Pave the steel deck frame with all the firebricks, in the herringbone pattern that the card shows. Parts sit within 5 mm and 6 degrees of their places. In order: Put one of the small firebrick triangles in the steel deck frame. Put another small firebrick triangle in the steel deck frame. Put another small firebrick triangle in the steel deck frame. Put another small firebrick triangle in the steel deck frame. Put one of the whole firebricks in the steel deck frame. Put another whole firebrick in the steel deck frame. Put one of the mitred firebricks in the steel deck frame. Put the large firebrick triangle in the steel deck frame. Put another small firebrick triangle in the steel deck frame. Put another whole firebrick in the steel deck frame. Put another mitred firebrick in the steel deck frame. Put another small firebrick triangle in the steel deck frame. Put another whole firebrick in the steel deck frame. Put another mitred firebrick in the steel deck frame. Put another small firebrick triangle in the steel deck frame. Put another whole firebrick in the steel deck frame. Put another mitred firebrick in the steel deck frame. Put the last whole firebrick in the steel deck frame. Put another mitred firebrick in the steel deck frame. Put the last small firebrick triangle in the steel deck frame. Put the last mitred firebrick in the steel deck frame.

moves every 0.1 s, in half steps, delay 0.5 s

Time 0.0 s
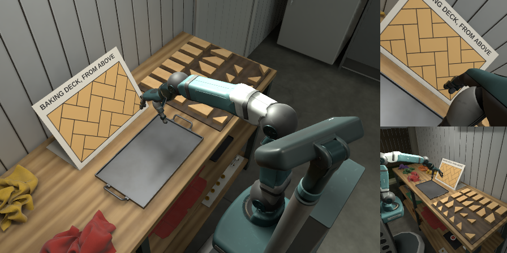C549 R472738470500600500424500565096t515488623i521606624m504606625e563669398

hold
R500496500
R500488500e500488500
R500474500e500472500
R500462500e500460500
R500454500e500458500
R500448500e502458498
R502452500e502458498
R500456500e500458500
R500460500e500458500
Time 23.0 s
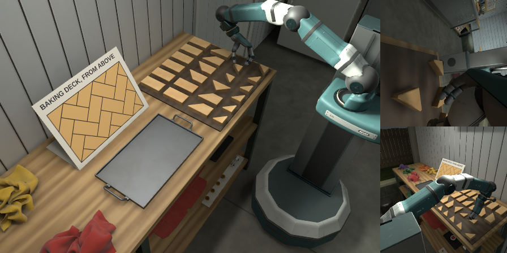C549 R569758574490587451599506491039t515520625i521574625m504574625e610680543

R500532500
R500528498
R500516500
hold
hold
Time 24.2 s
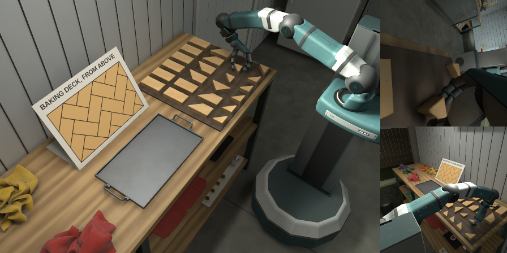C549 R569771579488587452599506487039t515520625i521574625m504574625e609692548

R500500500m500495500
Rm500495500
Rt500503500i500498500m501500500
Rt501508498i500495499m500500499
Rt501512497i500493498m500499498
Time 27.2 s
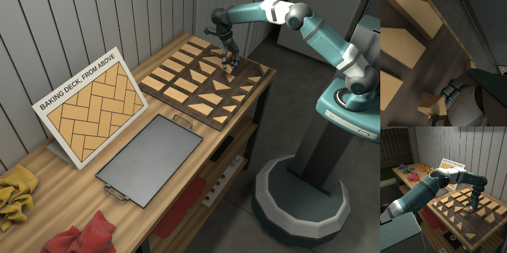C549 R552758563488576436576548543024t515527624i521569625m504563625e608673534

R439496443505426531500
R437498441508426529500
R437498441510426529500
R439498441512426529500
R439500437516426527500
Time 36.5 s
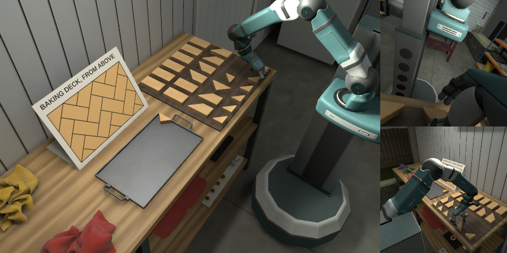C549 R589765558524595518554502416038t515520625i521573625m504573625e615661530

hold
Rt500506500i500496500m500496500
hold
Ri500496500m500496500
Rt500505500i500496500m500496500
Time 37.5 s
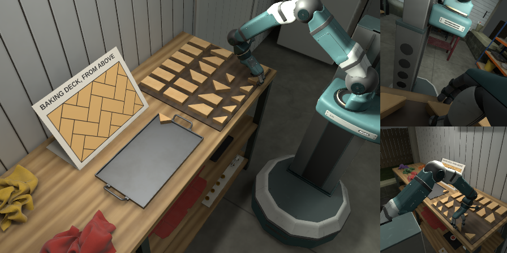C549 R589771558524595518554502416028t515526625i521569625m505569625e613663532

Rt500499500i500496500
Rt500501500i500499500
Rt500506499i500498499m500498500
hold
R500492500i500497499
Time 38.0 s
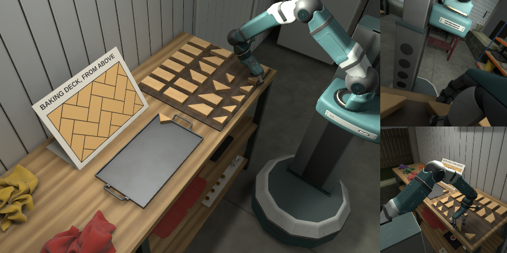C549 R589771558524595518554502416026t515526624i521563625m504570625e613663532

R500484500t500505499i499496499m500498499
R500470500t501506499i499495499m500497499
R500458498t501507499
R500454500t501508498i500494498
R500460500t501509498m500497499
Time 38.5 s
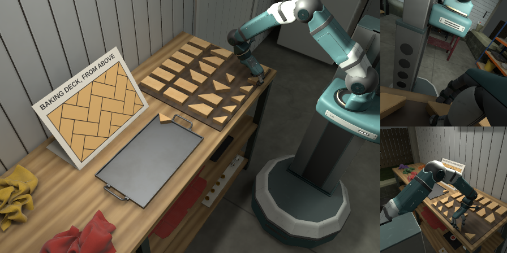C549 R589771558524595518554502416023t515527624i521562625m505569625e613663532

R500476500t501511497i500493497
hold
R500498500t501512497i499492498m500496499
hold
hold
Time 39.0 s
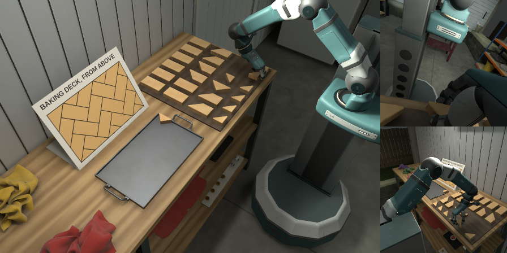C549 R589761558524595518554503416021t515528624i521560625m505568625e616659530

hold
R491500491508506501500
R480500480518510501500
R469500467528518502500
R459502458536526505500
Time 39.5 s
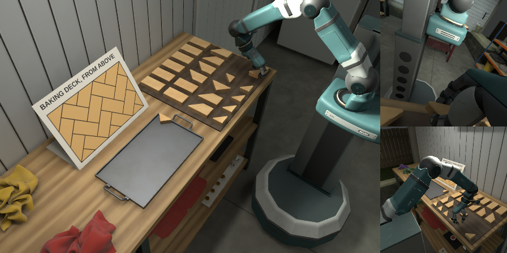C549 R589759558524595518554502416021t515528624i521560625m505568625e617658529

R446504449543536510500
R435504440549548516500
R429502438547556520500
R427502440542562526500
R429502442536564529500
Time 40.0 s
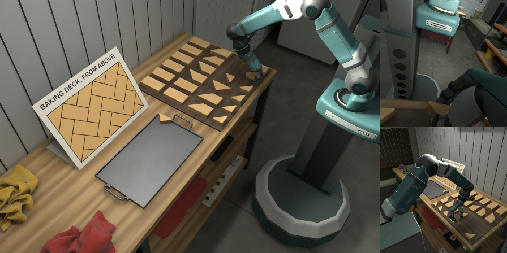C549 R584759553526592530545516412021t515528624i520560625m504568625e616656525

R428502444527568532500
R430500446521570534500
R430500446515570537500
R432500446509570537500
R432498446501570538500
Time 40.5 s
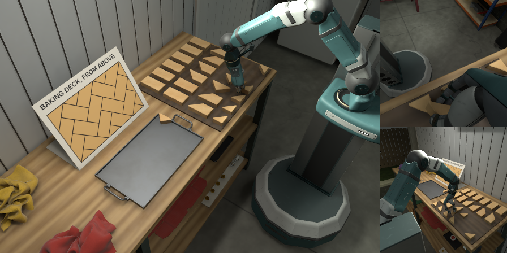C549 R565760537534579552496556417021t515528624i520560625m504568625e614652512

R432498446497572540500
R436498447491570539500
R438498449485568539500
R438498449479566540500
R440500449475564538500
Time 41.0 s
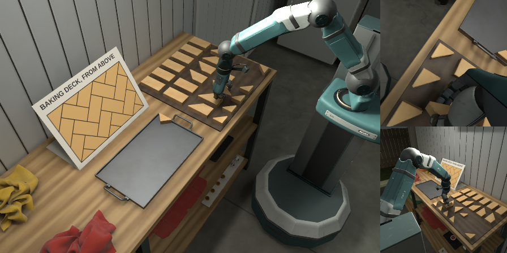C549 R546760522540583539433556451020t515528624i520560625m504568625e614650504

R446500451471558536500
R455502460471550532500
R463502467474540528500
R472502476480528520500
R481502484487518513500
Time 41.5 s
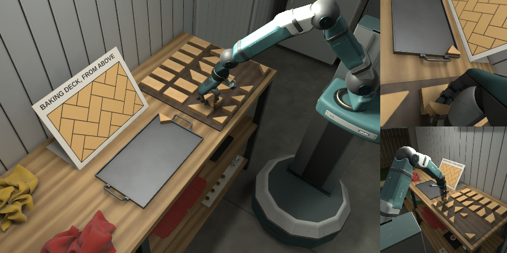C549 R528760507523597506403523501020t515528624i520560625m504568625e614649499

R491500493493508507500
hold
R500498500500500500500
hold
R500500500
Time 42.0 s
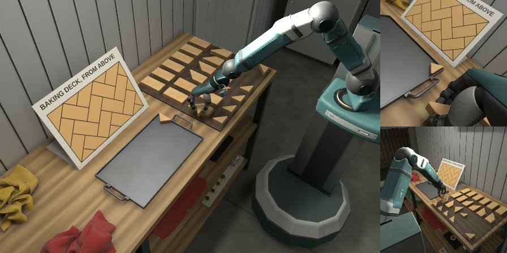C549 R517761497496598480406504534020t515528624i520560625m504568625e613650496

B501500501
B508500511
B519500528
R499502494 B529501543
B532501547
B526501537
B514500520
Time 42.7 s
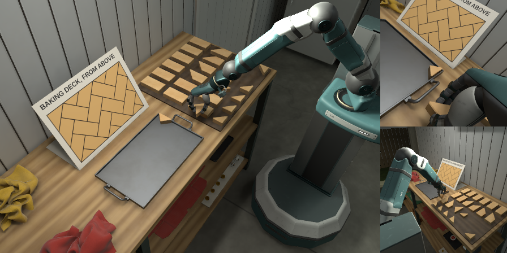C549 R516761496494597478407502536020t515528624i520560625m504568625e612650496

hold
R502496504
hold
R500500498
hold
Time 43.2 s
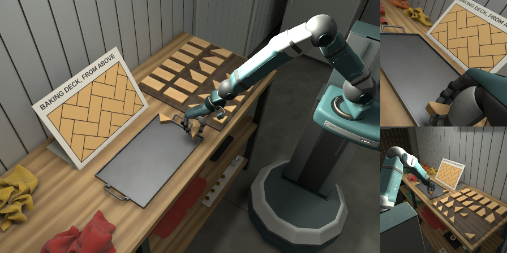C549 R510761463497597478403503524020t515528624i520560625m504568625e606650476

hold
R502512500500500502500
R502526502t500511497i500492497
R502532502
R500532502
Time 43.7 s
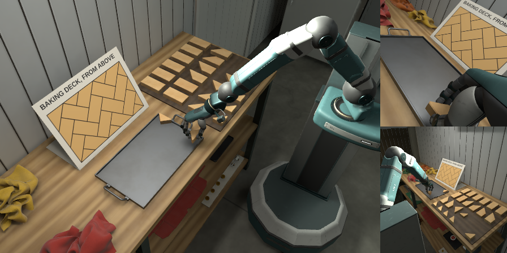C549 R510761461497597477403503523020t515528624i520560625m504568625e606650475

R500528500
R500526500
R500520500
R500514500
R502508500
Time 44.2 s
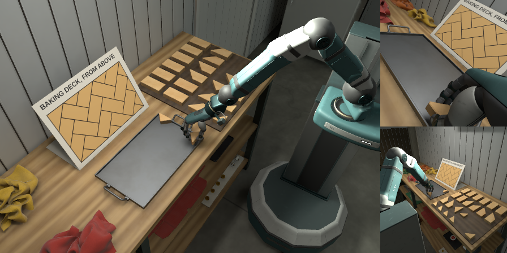C549 R511765462496597477403502523020t515528624i521560625m504568625e604652475

hold
hold
R500506500t501505499i500496499m500498499
Rt500499500i500499500m500499500
Rt500498500i500502500m500502500
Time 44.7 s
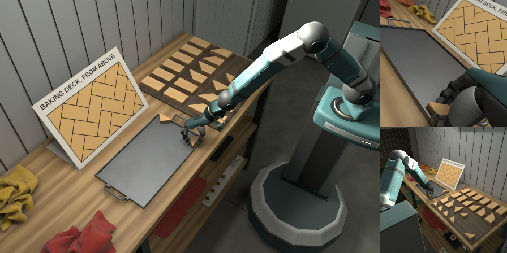C549 R510771462496597477403502523020t514528624i521560625m504568625e601655475

Rt500496500i500504500m500504500
Rt500494501i500510500m500506500
Rt500492501i500510500m500504500
Rt501491501i500507500m499500500
Rt501490501m500498500
R500494500t500498500
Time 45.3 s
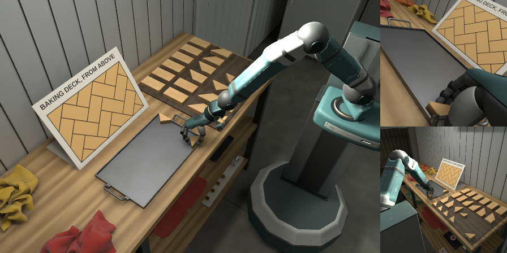C549 R510771462496597477403502523022t514528623i521561625m504569625e601655475

R500478500t500502500
R501466506500502500500
R505460516500504500500
R508460529500506500500
R511470539500508500500
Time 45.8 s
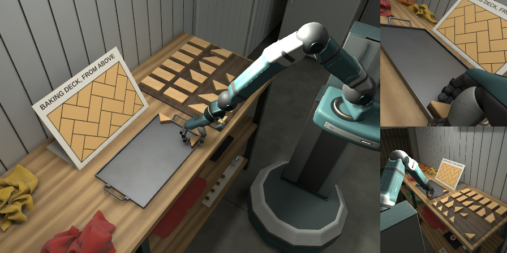C549 R510772462496597477403502523038t515520624i521572625m504572625e600656475

R507482535500506500500
R502494518
hold
hold
hold
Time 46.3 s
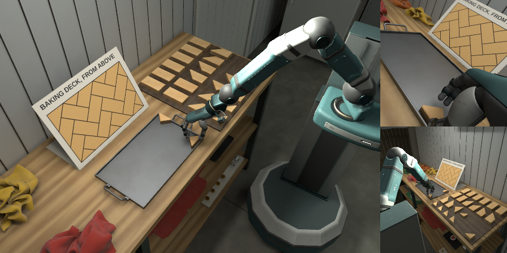C549 R511764465496597477403502525035t515521624i521572625m504572625e605651476

R500500498504494498500t500493500i500507500m500508500
R499502492510484495500
R497506486519472490500
R498508482523462486500
R498506480525458486500
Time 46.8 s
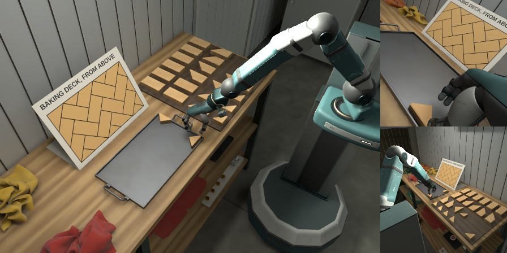C549 R512761470495597477404502528035t515521624i521572625m504572625e607649478

R498508480525458486500
R497514484519464490500
R499520488513476493500
R501530492506488495500
R502534496502496498500
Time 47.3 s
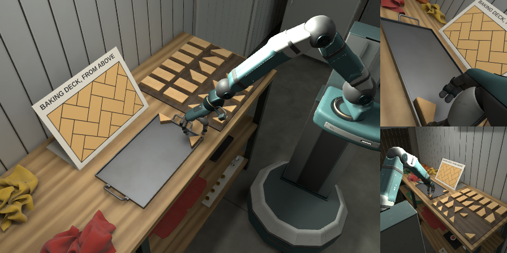C549 R512763467507599492400507506049t515515624i521579625m504580625e605651477

R506526499
R512510501
hold
R504498500
R500486500
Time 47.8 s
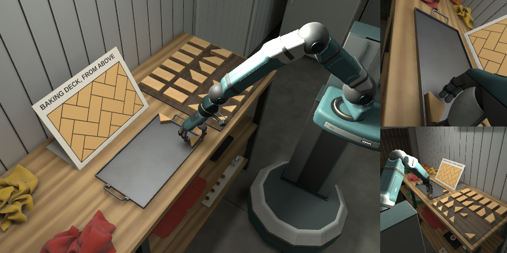C549 R512768465515599508403516484050t515515624i521579625m504580625e601655474

R498470502
R495462514500502500500
R494462526500504500500
R491470535500506500500
R493480538500508500500
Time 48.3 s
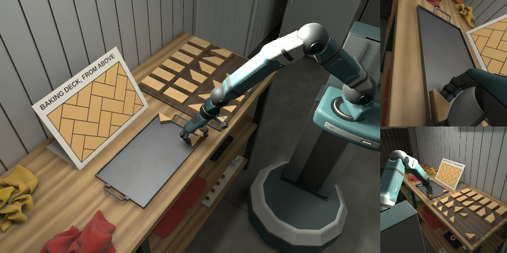C549 R514770465514599508403516484050t515515624i521579625m504580625e600656474

R496490524
hold
R500498502
hold
R500500504500502500500t500505500i500495500m500495500
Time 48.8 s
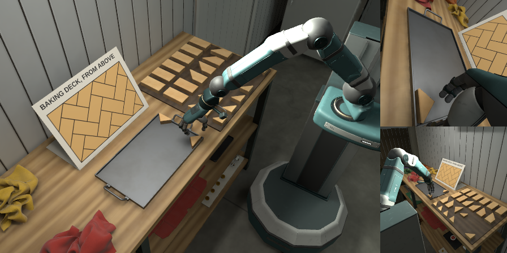C549 R512762471515599507402515487050t515515624i521579625m504580625e603653476

R505500512496512496500
R510498523491524491500m500495500
R517496540485538485500t500504500i500498500m500499500
R522496552482552480500t500499500i500499500
R527496562480562478500t500504500i500496500m500498500
R531494567480568476500t500499500i501500500m500499500
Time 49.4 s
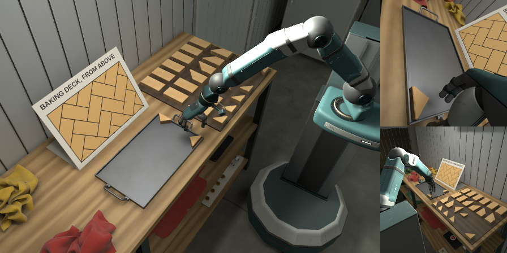C549 R512761473515599507402515489048t515515624i521578625m504579625e604652478

R532494571480574474500i500501500
R534496573482576474500
R536498575484578475500
R538498573486578475500
R540498574488578475500
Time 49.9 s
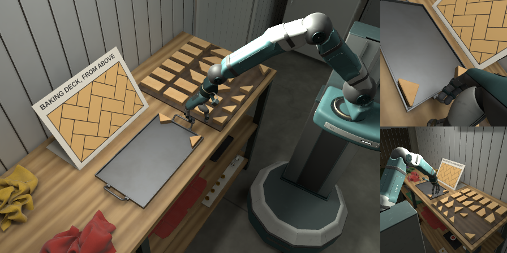C549 R518760483527595484408530524039t515520624i521573625m504574625e604652483

R540498572490578473500
R540500570492578473500
R539500567496578472500
R539500565498578472500
R539500565500578470500
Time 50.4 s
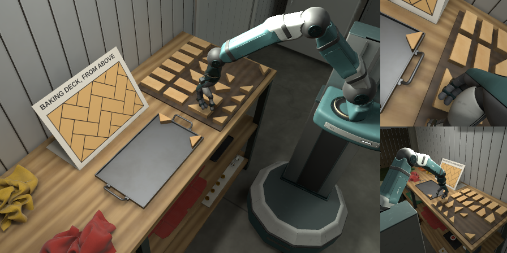C549 R527758500523584450453554570039t515519624i521574625m504574625e605652492

R539498563503578468500
R539500561505576466500
R537500561507576464500
R537500561509574463500
R535500561509572463500
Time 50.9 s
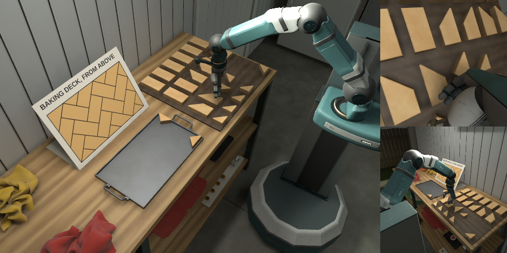C549 R537758519499577437524562575040t515519624i521574625m504574625e606654501

R533502559511568461500
R530502553511562463500
R524502548513554467500
R519500538510540473500
R514500525506528480500
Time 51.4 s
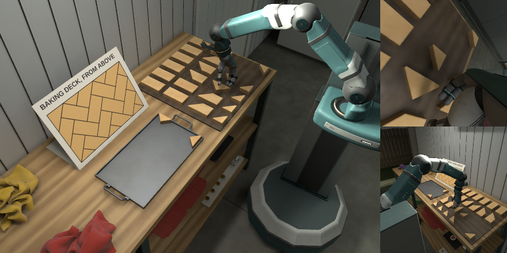C549 R547757537481583448584541536040t515519624i521574625m504574625e605660512

R507502513505514488500
hold
R498500498500500500500
hold
R500500500500500500500
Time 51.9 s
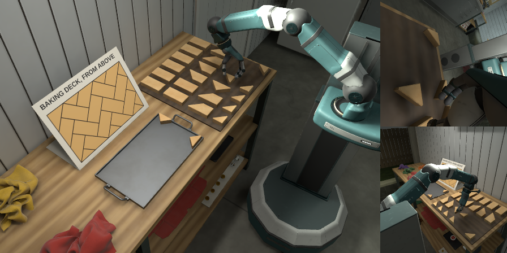C549 R556758552487593466599510489040t515519624i521574625m504574625e602672522

R503508510500502500500
R504518520500504500500
R504528526500506500500
R504532524
R503534514500502500500
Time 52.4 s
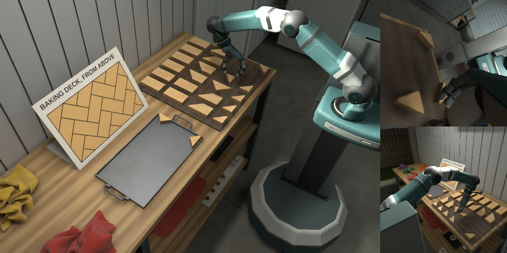C549 R556758553489594469598506482040t515519624i521574625m504574625e601674523

R501534506
R500532500
R500528500
R500516498
hold
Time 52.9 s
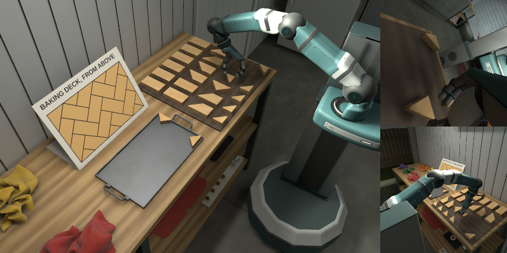C549 R557763558488594469598505479040t515519624i521574625m504574625e601679527

R500500500
hold
Rt500505500i500495500m500495500
hold
Ri500495500m500495500
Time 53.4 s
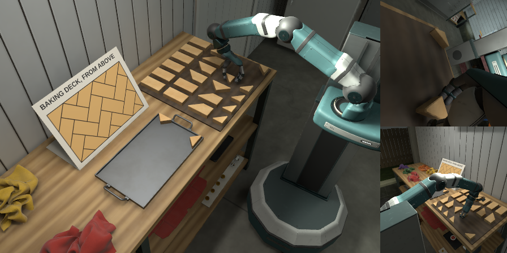C549 R558771559488594469598505479040t515519624i521574625m504574625e600683528

Rt500504500i500495500m500495500
Ri500499500m500495500
Rt500499500m500495500
Ri500501500m500495500
Rm500495500
Rm500495500
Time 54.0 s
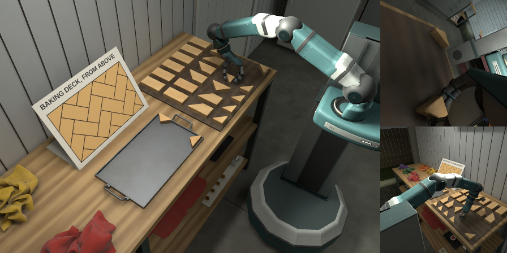C549 R558771559488594469598505479031t515523624i521570625m504569625e600683528

Rt500504499i500497499m500500499
Rt500508499i500494499m500500499
Ri500495499
R500498500m500498499
R500492500t501507499i500495499
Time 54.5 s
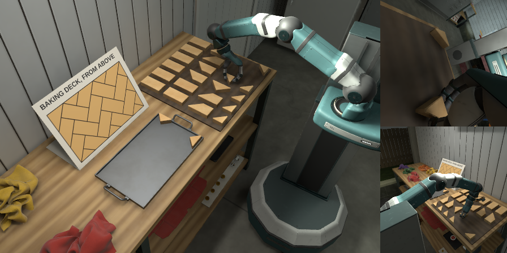C549 R558771559488594469598505479028t515523624i521570626m504562626e600683528

R500484500t501508498m500497499
R500468500
R500458500t501509498i499493498m500496499
R500454500t501510498i499492498
R500460500t501511498m500496499
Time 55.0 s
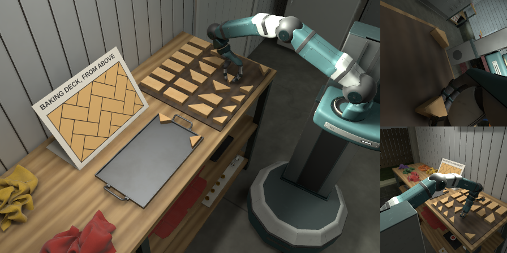C549 R558771559488594469598505479025t515525624i521568625m504561625e600683528

R502476500t501513497i500491498
R500490500500500500500m500496498
Rm500495498
hold
hold
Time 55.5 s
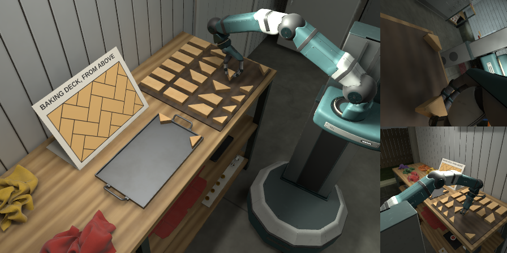C549 R557762559488594469598506479023t515525624i521567625m504561625e601679527

R496500496498494506500
R491500491497484512500
R481498484494472522500
R472496480492460529500
R468496477491452533500
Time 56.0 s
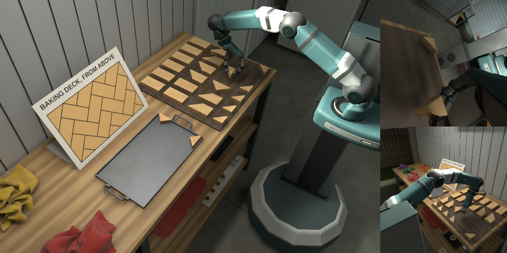C549 R557759559488594469598506479023t515526624i521567625m504560625e602677526

R464498477491446535500
R460498473491438537500
R456498472493434538500
R454496470495430538500
R454498470497428536500
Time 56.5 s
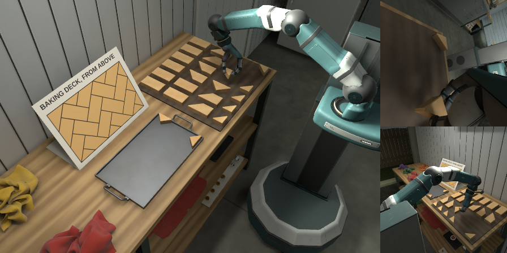C549 R553759556481590462598520498023t515526624i521567625m504560625e602673524

R452498470501428534500
R452498470503428532500
R452498468505426531500
R452498468508426529500
R452498468510426527500
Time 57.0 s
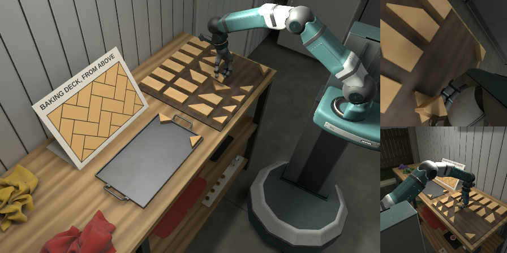C549 R542758548480580443572551547023t515526624i521567625m504560625e603666517

R453498466512426527500
R453498464516426525500
R453500462518426524500
R453500462520426522500
R455500462522426522500
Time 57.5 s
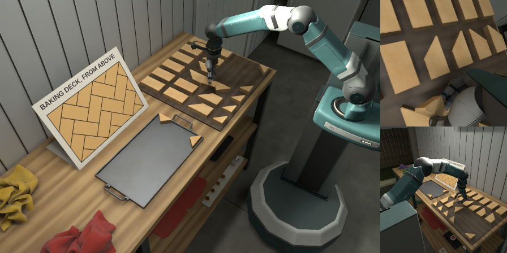C549 R529758539500578438510562578023t515526624i521567625m504560625e602663511

R455500460526428522500
R455500458528428520500
R457502458530428521500m500497499
R459504458533430519500
R461504461533438519500
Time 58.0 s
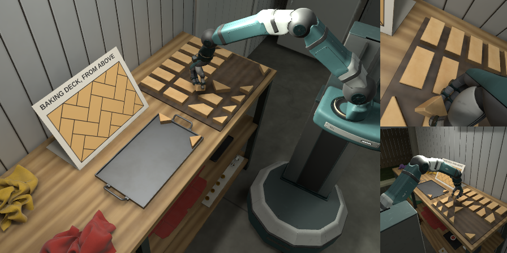C549 R517758530520588457444546569023t515526624i521567625m504560625e601661505

R465504463531444517500
R469504465531448517500
R474504470529454514500
R480504476523466510500
R487502485515480507500
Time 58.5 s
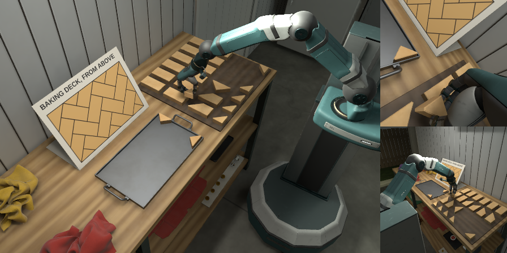C549 R506759522519598497405519524023t515526624i521567625m504560625e599660498

R495502492508490505500
R498500496
hold
hold
B500500501
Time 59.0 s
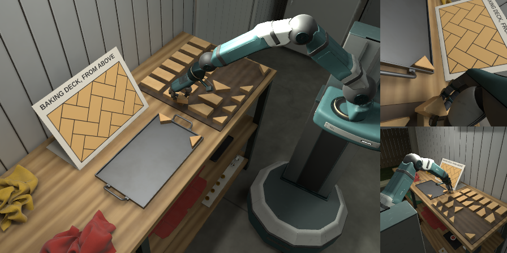C549 R497760515500596529402505483023t515526624i521567625m504560625e598660493

B496500509
B488500524
R502498500 B479499540
R502498500 B473499552
B468499559
B466498563
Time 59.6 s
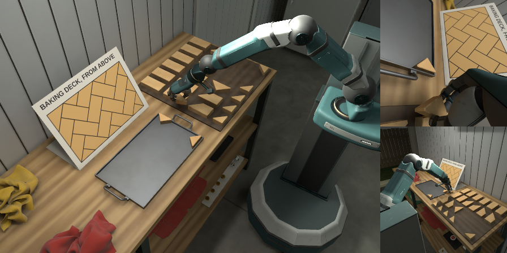C549 R496761514497595532402504478023t515526624i521567625m504560625e598660493

B467498565
B470499559
B475499548
B483499536
B491500520
